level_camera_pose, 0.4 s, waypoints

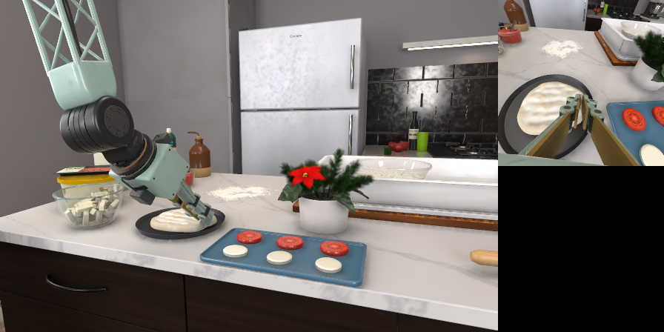R -116 248 775, 40 66 63, 84 1 -54, 5. Base. Camera 286, 0 17 99, 100 2 0
R471562444540566563584501446005 B500500500

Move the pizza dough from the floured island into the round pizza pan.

R471562444540567562584500446028 B500499500
